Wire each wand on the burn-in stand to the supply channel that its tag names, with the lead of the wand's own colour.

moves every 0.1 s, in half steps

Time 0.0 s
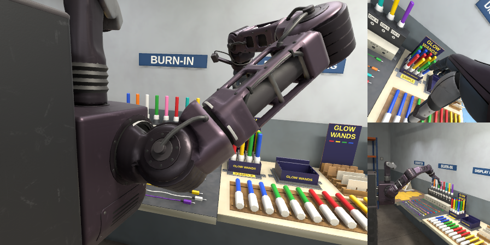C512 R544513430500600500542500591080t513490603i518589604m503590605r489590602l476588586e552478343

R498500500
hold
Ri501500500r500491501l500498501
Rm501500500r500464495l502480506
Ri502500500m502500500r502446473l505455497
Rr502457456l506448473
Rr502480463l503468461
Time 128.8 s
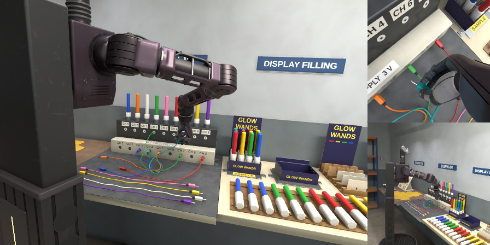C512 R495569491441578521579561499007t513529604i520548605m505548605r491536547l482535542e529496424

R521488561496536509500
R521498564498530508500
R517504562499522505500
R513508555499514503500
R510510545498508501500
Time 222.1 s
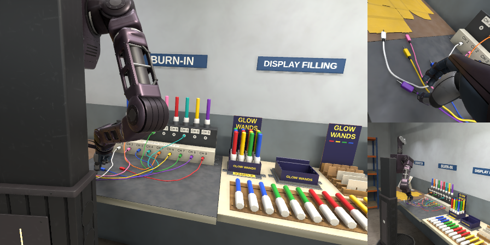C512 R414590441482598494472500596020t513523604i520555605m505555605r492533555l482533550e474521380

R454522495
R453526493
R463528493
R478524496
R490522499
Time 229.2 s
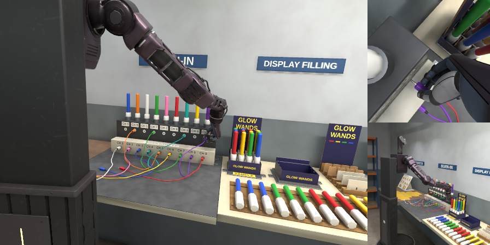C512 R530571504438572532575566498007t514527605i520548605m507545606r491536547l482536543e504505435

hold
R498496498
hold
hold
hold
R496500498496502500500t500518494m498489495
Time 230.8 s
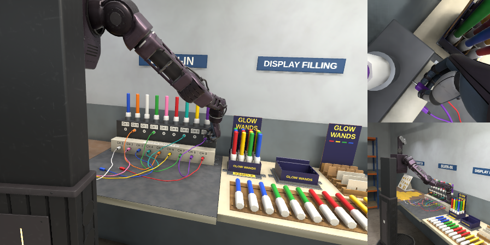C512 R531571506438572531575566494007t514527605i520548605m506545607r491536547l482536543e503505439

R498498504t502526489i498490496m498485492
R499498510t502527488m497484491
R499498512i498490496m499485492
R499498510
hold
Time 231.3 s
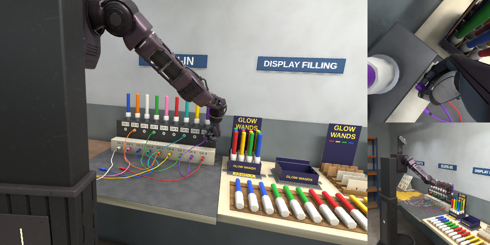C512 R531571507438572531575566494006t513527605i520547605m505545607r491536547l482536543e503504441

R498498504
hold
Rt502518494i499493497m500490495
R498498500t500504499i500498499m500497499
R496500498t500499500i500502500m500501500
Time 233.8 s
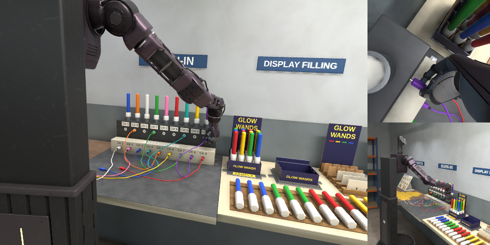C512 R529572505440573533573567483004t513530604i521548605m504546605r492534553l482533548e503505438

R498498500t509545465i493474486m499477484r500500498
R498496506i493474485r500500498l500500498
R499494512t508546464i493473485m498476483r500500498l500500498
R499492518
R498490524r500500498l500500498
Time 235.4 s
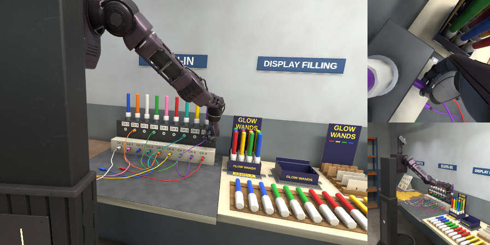C512 R529571506440574532573566483005t512531604i520550606m506547605r492535548l482534544e503504440

R495496492t500491501i500506500m500509501
R498490474t500491501m500507501r500500502
R505482456t500497500m500502500e532490442
R508476447i500499500r500500502l501500501e543474435
R509476453500500502500t500501500i500499500m500499500e538470447
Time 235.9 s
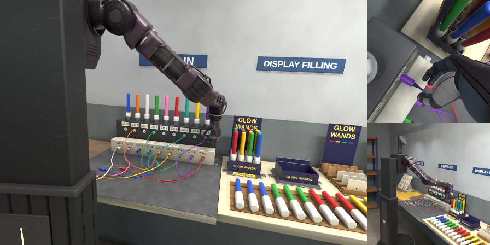C512 R530568499441574533573566483021t512523604i520556605m506557605r492534553l482533550e508503429

R505480466r500500502e525478462
R501490484
Rm500499500
R498498500r500500501
hold
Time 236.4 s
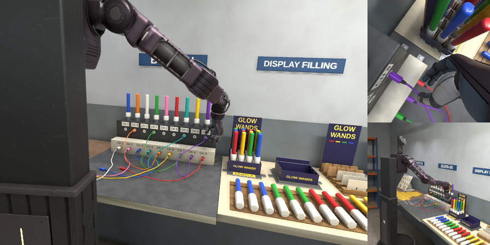C512 R531565494440573533572567483020t512523604i520555605m506555605r492534555l482533550e512500424

hold
R500488498e500490502
R498472500e500472502
R498458500e500458500
R498448500e502454498
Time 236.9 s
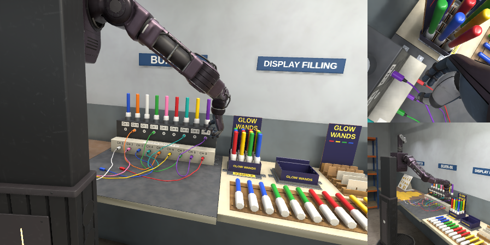C512 R531559494440573533572567483020t512523604i520555605m506555605r492534555l482533550e512495423

R498448498e502456498
R498454498e500458500
R498458500e500458502
R496466500e498464504
Re494474504
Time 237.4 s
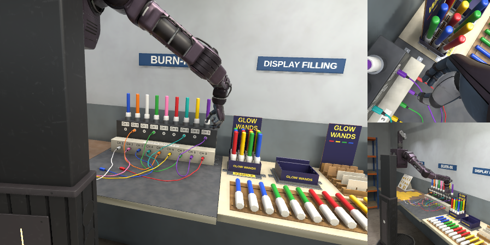C512 R531548494440573533572567483020t512523604i520555605m506555605r492534555l482533550e512483423

hold
R498498500
hold
hold
hold
R500498498 B500501500
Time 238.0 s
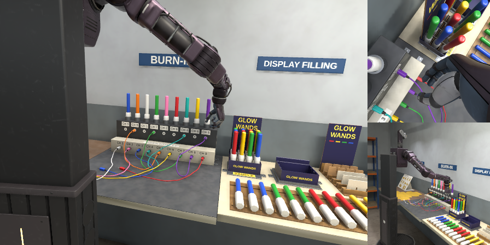C512 R531548494440573533572567483020t512523604i520555605m506555605r492534555l482533550e512482424

R504498498 B500503500
R510498497 B501506500
R512498497 B502508500
R516498499 B502510499
R520498499 B502512499
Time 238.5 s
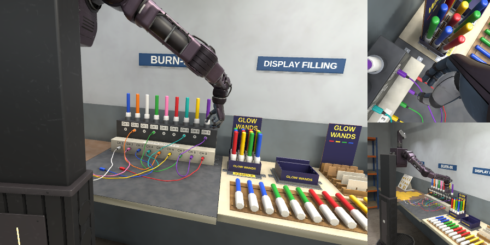C512 R532548494440573533572567483020t512523604i520555605m506555605r492534555l482533550e509482425

R524498494 B502514500
R526498494 B502514500
R526498494 B503515500
R526498494 B503515499
R526500494 B503515499
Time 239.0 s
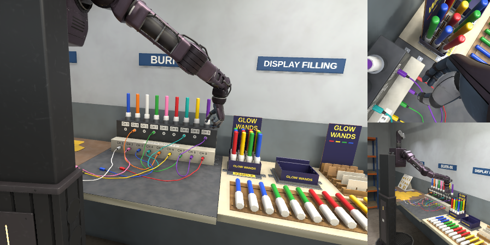C512 R531548494440573533572567483020t512523604i520555605m506555605r492534555l482533550e501480431

R524498496 B502514500
R522498496 B502512500
R520498494 B502511500
R516500495 B502509499
R512500497 B501507499
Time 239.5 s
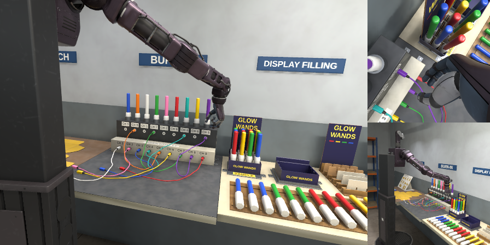C512 R531548494440573533572567483020t512523604i520555605m506555605r492534555l482533550e494478437

R506498498 B500504500
hold
hold
hold
hold
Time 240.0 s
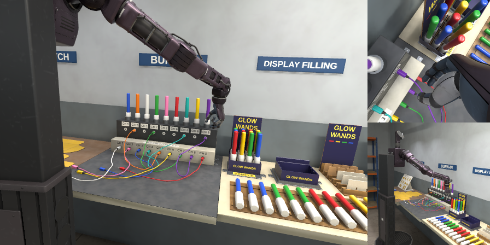C512 R531548494440573533572567483020t512523604i520555605m506555605r492534555l482533550e493478439

hold
R492498481
R489498459
R485498433
R479498413
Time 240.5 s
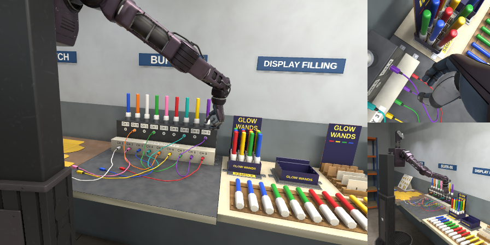C512 R530548489440573533573567483020t512523604i520555605m506555605r492534555l482533550e496479426

R475496406
R475496408
R480498425
R486500449
R492502475
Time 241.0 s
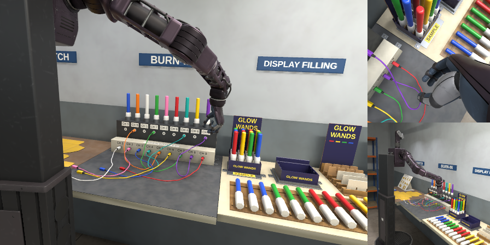C512 R525547467441573533573567483020t512523604i520555605m506555605r492534555l482533550e498474403

hold
R498500500
hold
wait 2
R496500498
R490508497496498498500
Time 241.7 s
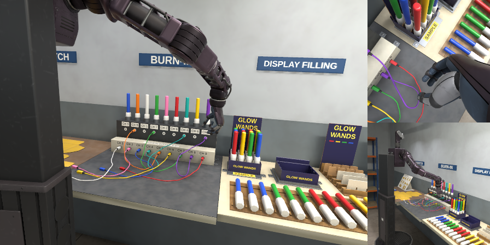C512 R525548465440573533572567483020t512523604i520555605m506555605r492534555l482533550e498474402

R480522496492494497500
R465538495487488493500e488522505
R451550492485482491500e482532505
R437558495483478487500e479538508
R424564502483472483500e475542512
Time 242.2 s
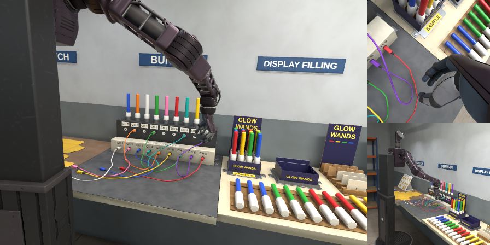C512 R517557463442579519578561485020t512523604i520555605m506555605r492534555l482533550e494480403

R411566513484466479500e469548516
R400560526490462477500
R387552545498458474500
R373538564506454469500e452554534
R356522579518450469500e451552538
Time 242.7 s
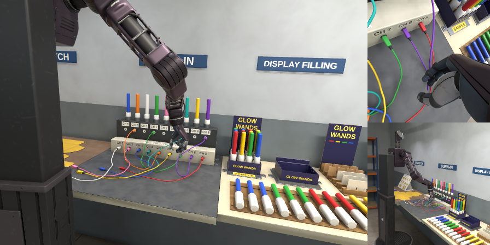C512 R487574471461592493591539514019t512523604i520555605m506555605r492534555l482533550e484494409

R326510578526444476500e444550532
R284498561533434483500e433552521
R251478543539428491500e427548514
R241452528546430500500e429542512
R248426510549436506500e430536507
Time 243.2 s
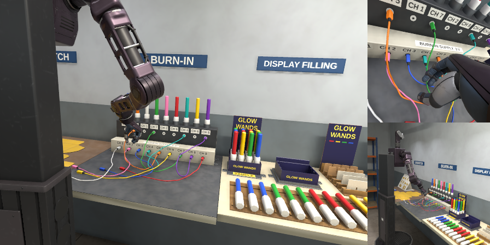C512 R431571487475597507569513571019t512523604i520555605m506555605r492534555l482533550e466507416

R258428461539438507500e423534486
R307470395512444497500e420528446
R363506360491452487500e426516420
R403514363483460485500e437506419
R431508393485468487500e453498433
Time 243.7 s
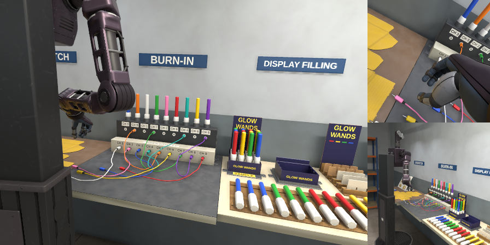C512 R384563462475597503529504596019t512523604i520555605m506555605r492534555l482533550e447513403

R450502424489476491500e464496451
R469500456492486495500e478496472
R487500483
hold
R500500500
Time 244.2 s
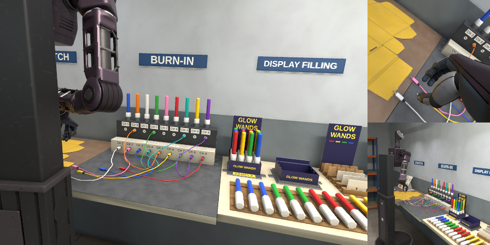C512 R377563451480598495517509598019t512523604i520555605m506555605r492534555l482533550e441512396

hold
hold
hold
R498502502
R498502504
R498502504
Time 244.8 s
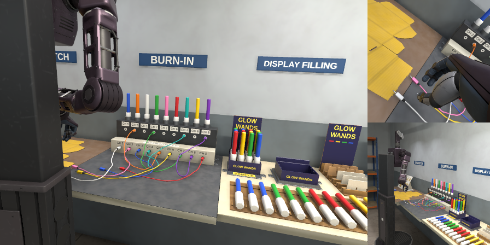C512 R377563451480598495518509598019t512523604i520555605m506555605r492534555l482533550e441512396

hold
hold
R498516500
R498536500
R500558502
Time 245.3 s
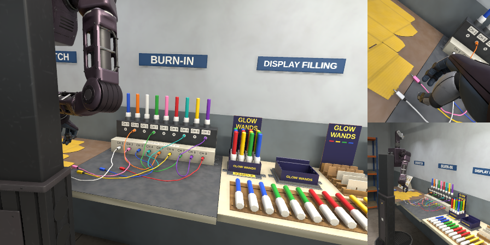C512 R377568451480598495517509598019t512523604i520555605m506555605r492534555l482533550e441512396

R500574502
R498584502
R498582502e484508521
R498564500
R500544500
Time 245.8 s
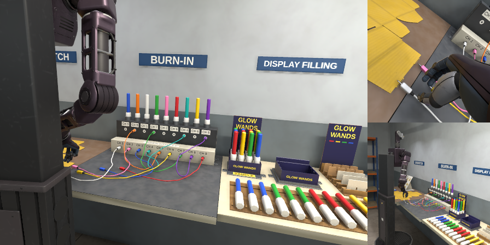C512 R377587451480598495517509598019t512523604i520555605m506555605r492534555l482533550e437514400

R500522500
hold
R498500500
hold
R496502502t500498500i500502500m500502500
R488514505
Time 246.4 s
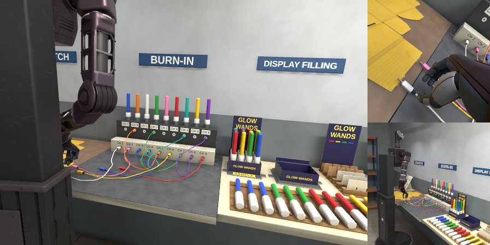C512 R377590451480598495518509598021t512522604i520556605m506556605r492534555l482533550e435514401

R480526506502498500500
R474534506
R473536508
R480532506
R490526503
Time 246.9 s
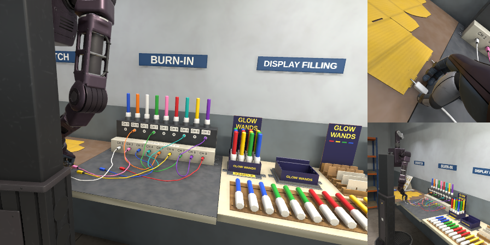C512 R372599452480598495517508598023t512521604i520557605m506557605r492534555l482533550e427515405

R496514500
R498504500
hold
Rt500505500i500494500m500496500
hold
Rt500505500i500494500m500496500
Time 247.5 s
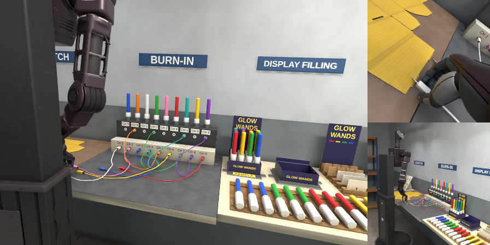C512 R371600452480598495517508598019t512523604i520555606m506555605r492534555l482533550e425515406

Rt500504500i500494500m500496500
Rt500504500i500494500m500496500
Rt500499500i500499499m500496500
Rm500495500
Rm500495500
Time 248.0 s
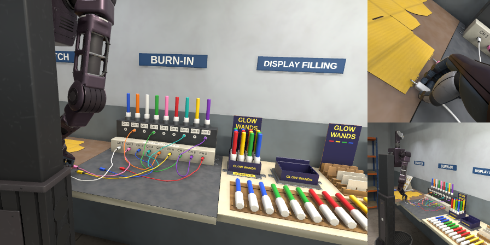C512 R371600452480598495517508598011t512525605i520550605m506549605r492534555l482533550e425515406

Rm500495500
Rt501506499i499498500m500499499
Rt501514496i499495499m499497498r500500498l500500498
Rt502520493i499492497m499495496
Ri499492497m499493496r500500497
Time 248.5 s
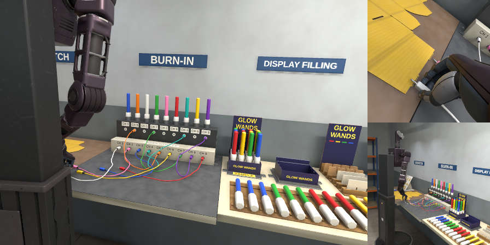C512 R371600452480598495517508598008t513527604i520549605m505547605r492534554l482533549e425515406

Rt501517494i498491497m499491495l501500498
Rt501516495r500500498
Rr500500498l501500498
Rm500491496r500500498l500500498
R500498502498500500500
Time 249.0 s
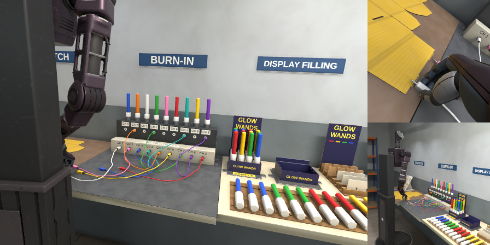C512 R371600452480598495517508598007t512528604i519548605m504547605r492534551l483533546e425515406

R500480504496504500500i499492497r499500498l500500498
R505458508492508503500
R524444524485514507500e544500495
R547440542477520510500r500501498l500501499e557500512
R565450557473522512500e558500526
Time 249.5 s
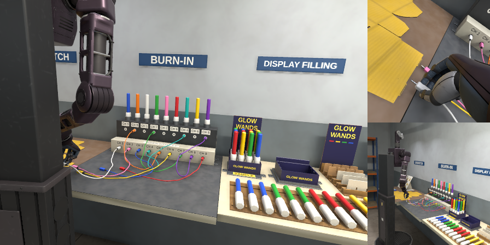C512 R376589456474596487526520595007t512528604i519548605m505547605r491534549l482533544e434515405

R573462567473524512500e555500538
R574468568473524512500
R574468568473524512500
R573470566475526512500
R573472565477528512500
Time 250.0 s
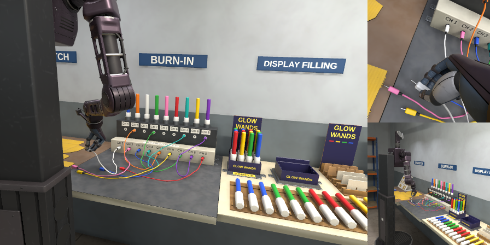C512 R394580472460588473540543581007t512528604i520548605m505547605r492535548l482534544e447514416

R571476563481532512500
R569478559485534509500
R564480553487534509500
R560482551490536507500e522490528
R558486548494536506500
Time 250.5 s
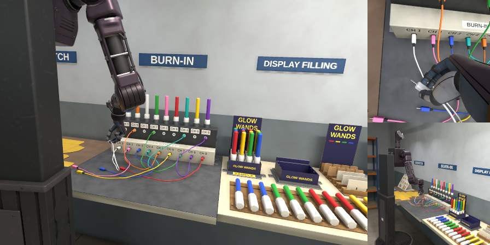C512 R414573489442578476558560556007t512528604i520548605m505547605r492535548l482534544e453512425

R554488544496536504500e522490522
R551490540496538504500e524488522
R549492538498538504500e517490517
R545494537500538502500e507496511
R543494535502538502500
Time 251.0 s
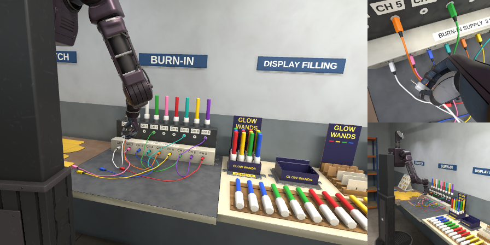C512 R427570500434575493569564534007t512528604i520548605m505547605r492535548l482534544e458510430

R541494535502538502500
R541494535502538502500
R541496535502538502500
R539496537502538502500
R533500542500534502500
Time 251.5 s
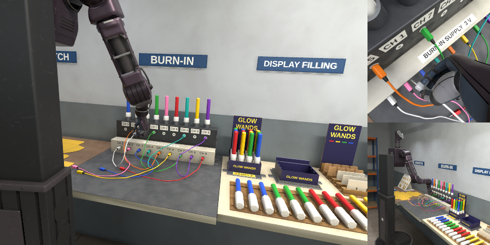C512 R439569511435573520575565507007t512528604i520548605m505547605r492535548l482534544e456509433

R530504548500530500500
R522508548500524500500
R511510543502518500500
R504506524
hold
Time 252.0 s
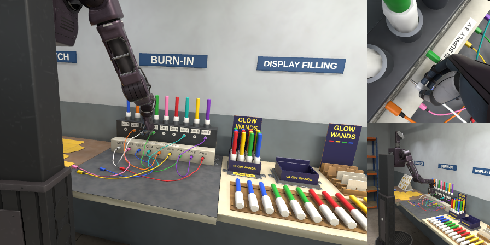C512 R445571522439572532575566493007t512528604i520548605m505547605r492535548l482534544e453508443

R500498498
hold
hold
Rt503518494i499491497r500501499l500501499
hold
hold
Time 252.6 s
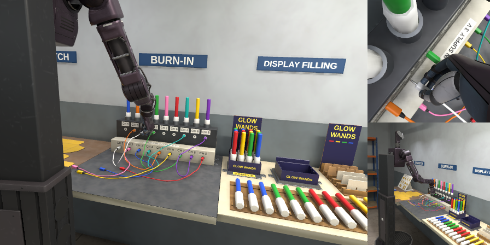C512 R445571522439572533575566493007t512528604i520548605m505547605r492535547l482535543e453508443

R498498498
hold
hold
hold
R500498504498506500500t503522492i497489496m500489495
R501498508498510500500t503522491
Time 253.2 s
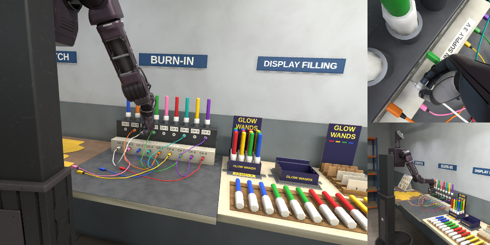C512 R445571523440572534575566491007t512529604i520548606m506548606r492536547l482535543e452508443

R501498512500508498500m499488494
R501498514t503522491
hold
Rr500501500
hold
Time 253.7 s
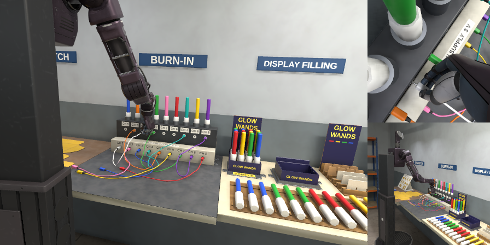C512 R445570525441573535575565489006t512529604i519548606m506548606r492536547l482535543e452507446

R498500504
hold
hold
R499498508t504524490i499488495
R501498514t504525489i498487494m499487493
